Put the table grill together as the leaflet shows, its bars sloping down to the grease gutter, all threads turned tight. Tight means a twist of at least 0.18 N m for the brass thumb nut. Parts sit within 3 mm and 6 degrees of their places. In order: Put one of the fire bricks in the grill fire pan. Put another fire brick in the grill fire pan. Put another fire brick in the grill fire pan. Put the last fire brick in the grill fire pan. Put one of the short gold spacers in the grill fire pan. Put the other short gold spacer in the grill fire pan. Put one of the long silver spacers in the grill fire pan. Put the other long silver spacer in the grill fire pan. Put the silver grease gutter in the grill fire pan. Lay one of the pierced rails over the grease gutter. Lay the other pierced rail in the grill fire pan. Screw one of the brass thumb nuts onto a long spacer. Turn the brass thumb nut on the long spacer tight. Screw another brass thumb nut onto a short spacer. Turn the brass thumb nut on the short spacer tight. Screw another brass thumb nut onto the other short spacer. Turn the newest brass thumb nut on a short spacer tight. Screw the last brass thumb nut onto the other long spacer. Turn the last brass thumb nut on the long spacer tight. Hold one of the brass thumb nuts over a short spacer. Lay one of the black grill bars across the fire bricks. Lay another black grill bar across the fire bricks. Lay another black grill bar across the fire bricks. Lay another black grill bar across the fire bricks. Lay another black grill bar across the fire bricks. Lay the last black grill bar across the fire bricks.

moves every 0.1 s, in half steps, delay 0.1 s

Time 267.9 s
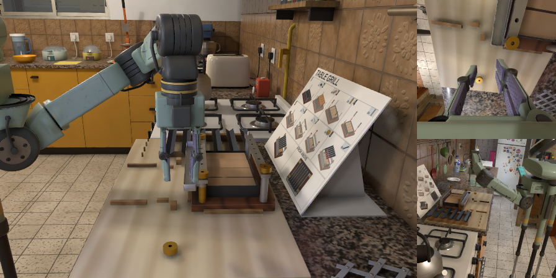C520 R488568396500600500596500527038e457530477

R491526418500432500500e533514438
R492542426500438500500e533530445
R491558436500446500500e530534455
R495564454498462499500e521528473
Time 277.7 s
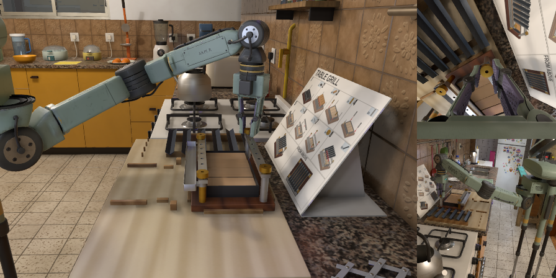C520 R530570475500600500577500436023e450543499

R502500501500628500500
R502500501500616500500e500504500
R502500501498574499500
R500500500500522500510
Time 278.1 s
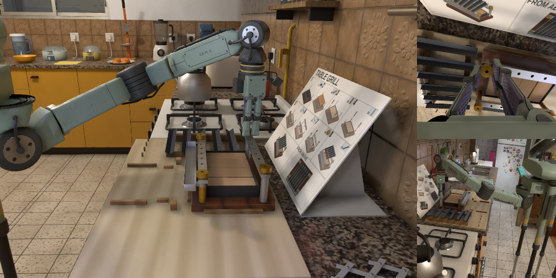C520 R530570475500600500512500401023e450544499

R500498500500458500500e492476498
R500498500500404500500
R500496500500378500500e490476497
R501500498500376500500
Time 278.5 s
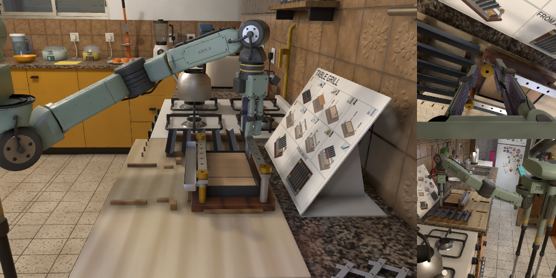C520 R530570475500600500559500420033e449540499

R500498500500372500500e494484499
R498500499500374500500
R500500500500372500500e492484498
R500502500500370500500
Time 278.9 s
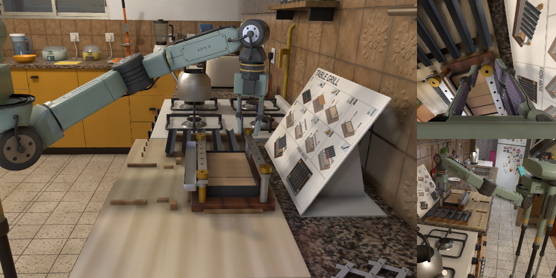C520 R530570475500600500600500496033e448537499

R500498500500372500500
R500498500500372500500
R500500500500372500500
R500500500502372501500e496486495
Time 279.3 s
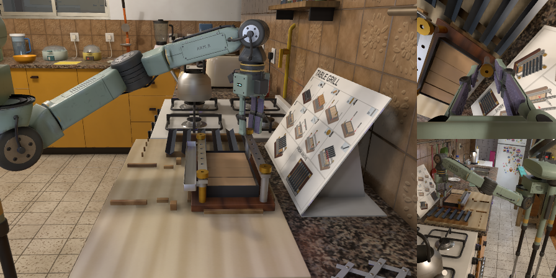C520 R530570475500600500565500576033e447536498

R500500500502374501500
R501500498500374500500e494480495
R502500501500372500500
R502498501500372500500e493480492
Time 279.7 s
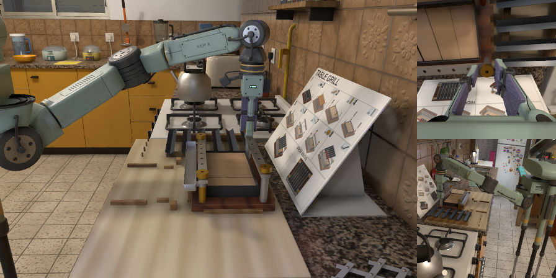C520 R530570475500600500481500598033e446532497

R500500500500372500500
R500500500500372500500
R500500500500372500500e501504503
R500500500500372500500
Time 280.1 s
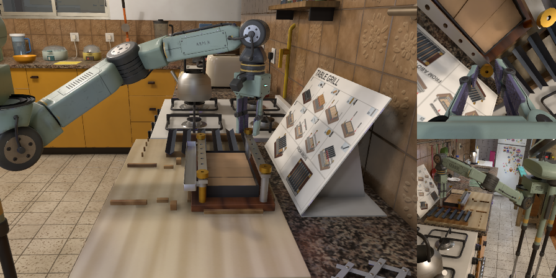C520 R530569475500600500412500547033e445531496

R500500500500372500500
R499500502500372500500e502502501
R499500502502372501500
R500502500502380501483
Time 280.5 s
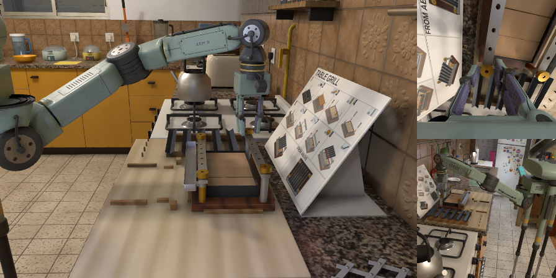C520 R530570475500600500409500459033e445531497

R500500500500422500500
hold
hold
hold
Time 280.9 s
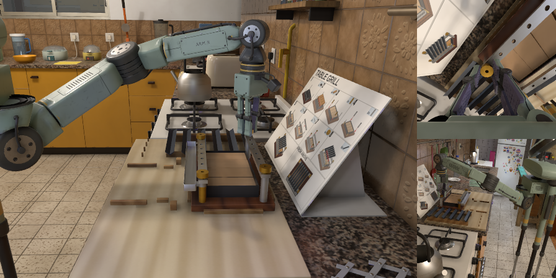C520 R530570475500600500428500431024e445530496

hold
hold
hold
R500500500500508500500
R500500500500548500500e502502501
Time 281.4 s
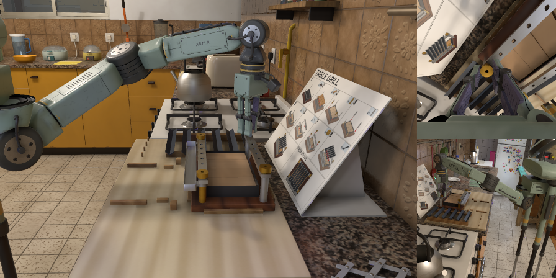C520 R530570475500600500427500431023e445531497

R501500498500596500500
R501500498500622500500
R501500498500628500500e504516505
R500500500498628499500
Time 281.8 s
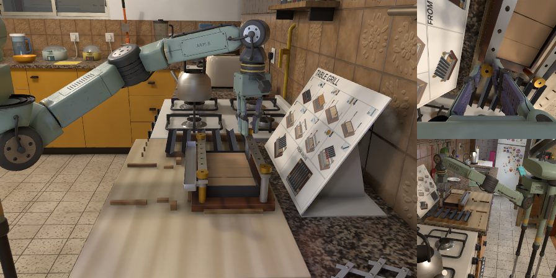C520 R530570475500600500401500490023e447533497

R500500500498628499500e504514505
R498500499500628500500
R498500499500630500500e504514505
R498500499500628500500
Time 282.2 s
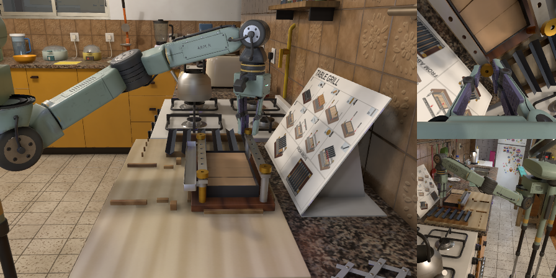C520 R530570475500600500430500571023e448537498

R498500499498628499500e504512505
R500500500497626501500
R500500500499626502500e503510499
R499500502500630500500
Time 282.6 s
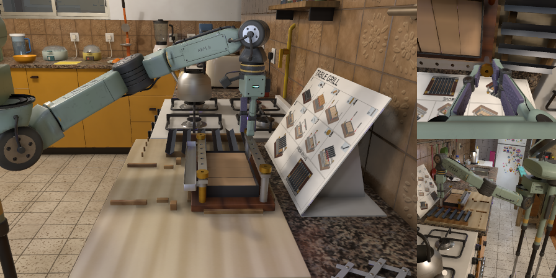C520 R530570475500600500513500599023e449539498

R499500502498628499500e503510504
R499500502498630499500
R499500502500626500500e502506501
R499500502500628500500
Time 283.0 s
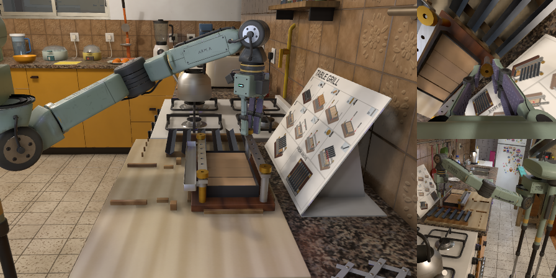C520 R530570475500600500586500552023e449542499

R502500501500628500500
R502500501500626500500e505508498
R502500501498630499500e497492501
R502500501498626499500e493486501
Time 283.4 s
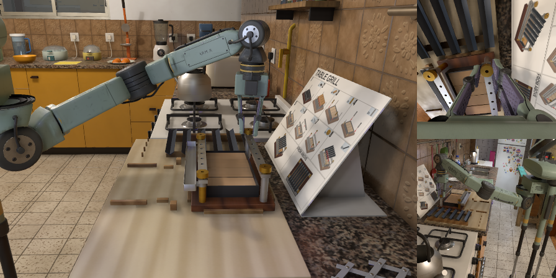C520 R530570475500600500594500466023e450543499

R502500501500628500500
R502500501500626500500e500506500
R502500501498620499500
R502500501498580499500
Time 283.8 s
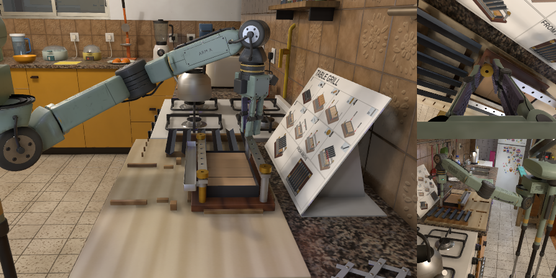C520 R530570475500600501532501405023e450543499

R500500500498524499510
R500500500500456500500e496492500
R500500500500412500500
R500498500500430500500
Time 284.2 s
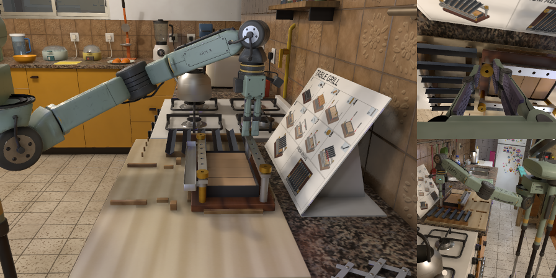C520 R530570475500600501529501404031e450542499

R500500500498468499500
hold
R500500500500500500500
hold
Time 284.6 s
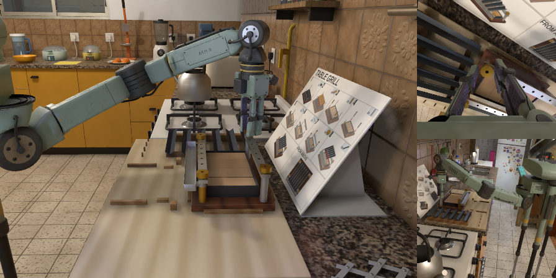C520 R530570475500600500551500414033e450542499

hold
R498500499500450500500e497494501
R498500499500400500500
R500500500500374500500e494486499
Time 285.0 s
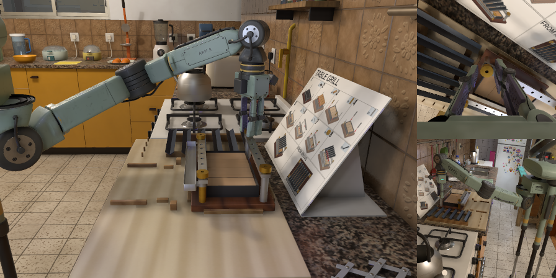C520 R530570475500600500569500427033e449542499

R501500498500374500500
R500500500500374500500e496484498
R500500500500372500500
R500500500500372500500e496486498
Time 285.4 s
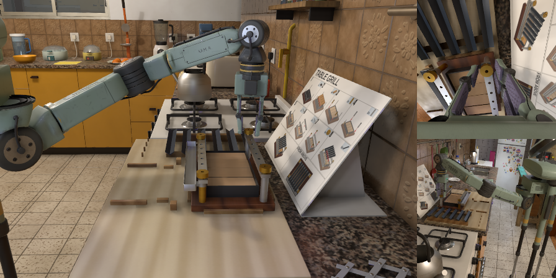C520 R530570475500600500600500507033e448539499

R501500498500372500500
R500500500500374500500e495484497
R500500500500372500500
R500500500500372500500e493482496
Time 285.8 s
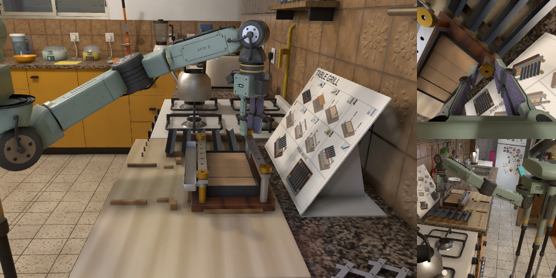C520 R530570475500600500557500582033e447536499

R500500500500370500500
R500500500500372500500e497482494
R502500501500372500500
R500498500500374500500e495480493
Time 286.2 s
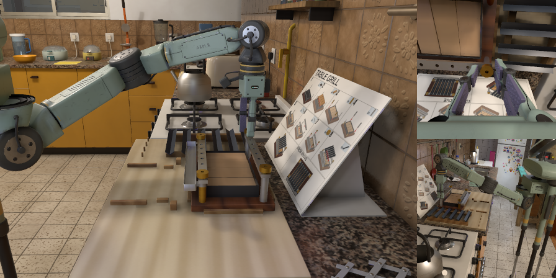C520 R530570475500600500470500596033e446533497

R500500500500370500500
R500498500500374500500
R501500503500374500500
R501500503500372500500
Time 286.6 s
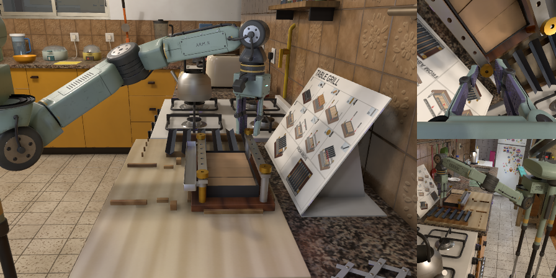C520 R530570475500600500407500536033e445530496

R500500500500374500500e501506503
R500500500500372500500
R500502500500382500483
R500500500500420500500
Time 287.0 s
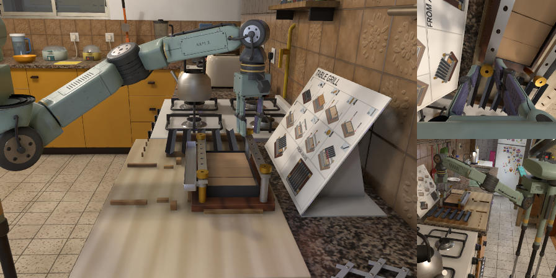C520 R530570475500600500413500450033e445531496

hold
R500500500500494500500
hold
hold
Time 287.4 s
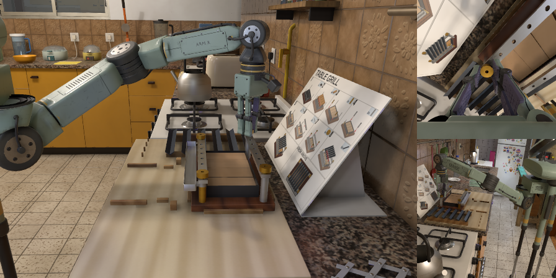C520 R530570475500600500428500431024e445530496

R500500500500510500492
R500500500500550500500
R500500500500596500500e504512505
R500500500500622500500
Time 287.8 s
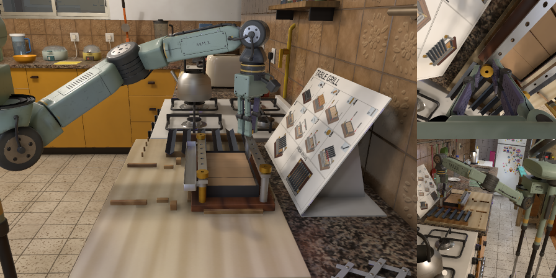C520 R530570475500600500415500448023e446532497

R500500500500628500500e504514505
R500500500500628500500
R500500500500628500500e504514505
R500500500498628499500
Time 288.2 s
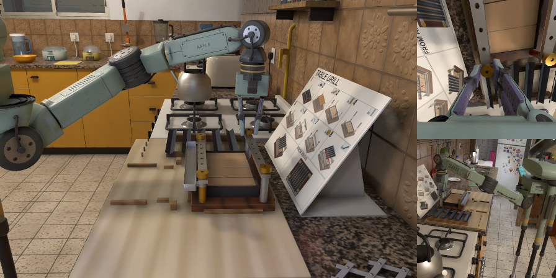C520 R530570475500600500406500534023e447535498

R500500500498628499500e504514505
R500500500500626500500
R500500500500628500500e504512502
R500500500500628500500
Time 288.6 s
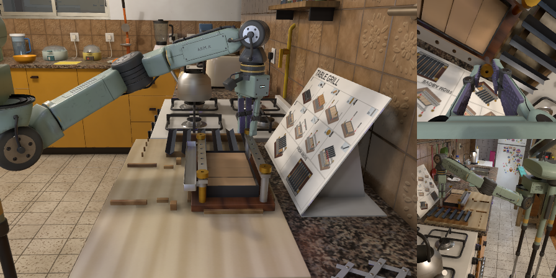C520 R530570475500600500468500595023e448538499

R500500500500630500500e504510502
R500500500498630499500
R500500500498626499500e504510502
R500500500500626500500
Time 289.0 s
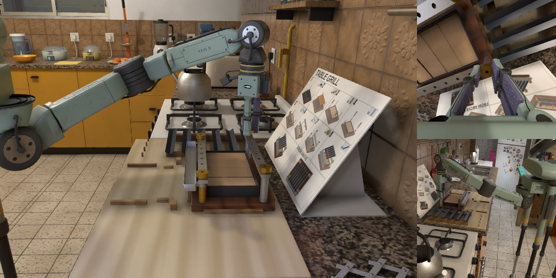C520 R530570475500600500555500584023e449541499

R502500501500626500500e505506498
R502500501500626500500
R500500500500626500500e504508500
R500500500500630500500
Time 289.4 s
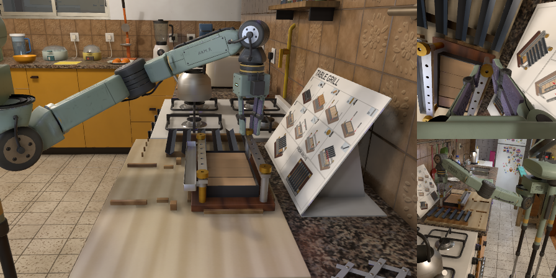C520 R530570475500600501600500510023e450543499

R500500500499628502500e499494497
R500500500499628502500e494486499
R500500500500626500500
R500500500500628500500e502504501
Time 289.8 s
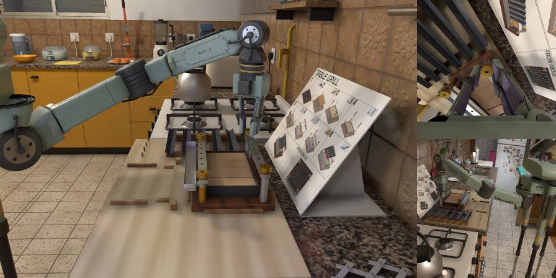C520 R530570475500600500570500429023e449542499

R500500500499622502500
R500500500499578502500
R500500500500524500510
R500500500500456500500e496494500
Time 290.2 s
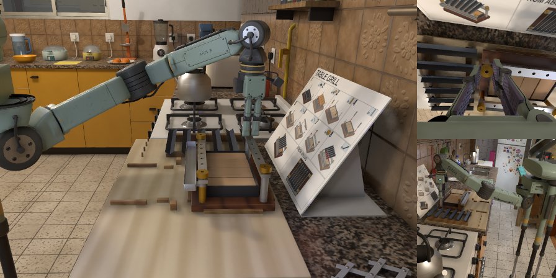C520 R530570475500600501509501400023e450543499

R500500500500404500500
R500500500500378500500e494488499
R498500499500374500500
R498500499500374500500e493488501
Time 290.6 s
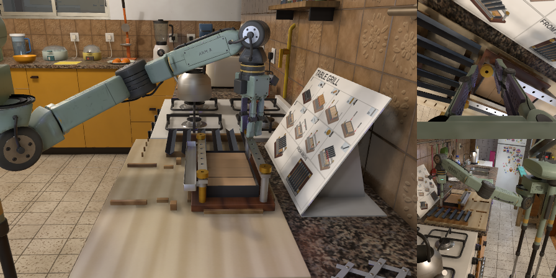C520 R530570475500600501568500427033e449541499

R501500498500374500500
R500500500500374500500e494486499
R500500500500372500500
R500500500500372500500e494486499
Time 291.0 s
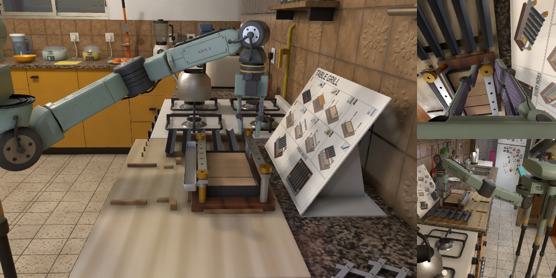C520 R530570475500600500600500507033e448539499

R500498500500370500500
R500500500500370500500e495484497
R500500500500372500500
R500500500500372500500e495484497
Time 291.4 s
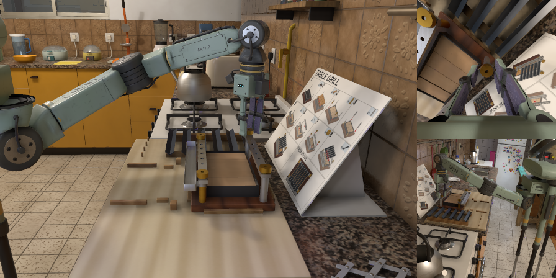C520 R530570475500600500556500583033e447536498

R500498500500374500500
R500500500500372500500e494480495
R502500501500374500500
R502500501500370500500e493480492
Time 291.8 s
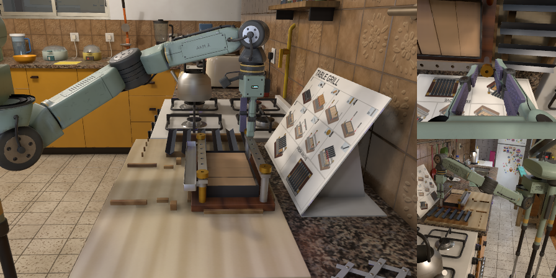C520 R530570475500600500470500595033e446533497

R500500500500374500500
R500500500500372500500
R500500500500372500500e499500502
R499500502500372500500
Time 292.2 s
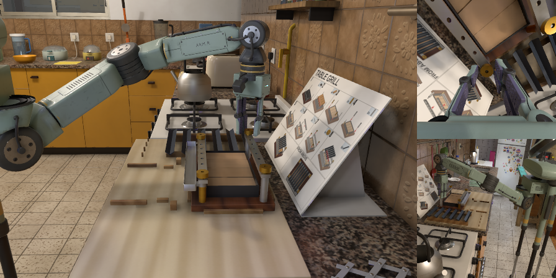C520 R530570475500600500407500536033e445531497

R500500500500372500500e501504503
R500500500500372500500
R500500500500380500483
R499500502500424500500
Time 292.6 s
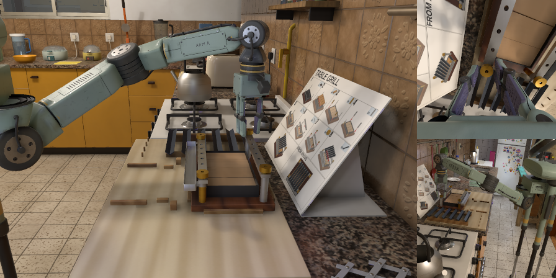C520 R530570475500600500414500449033e445531497

R500500500500470500500
R500500500
hold
hold
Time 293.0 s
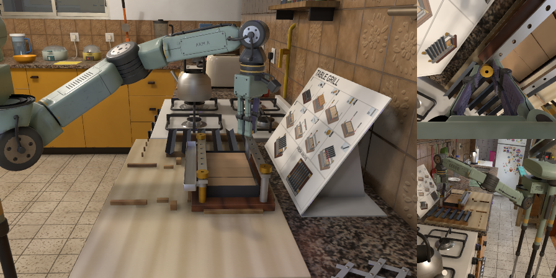C520 R530570475500600500428500431024e445530497

R500500500500508500492
R500500500500550500500e504504500
R500500500500596500500
R500500500500622500500e507516504
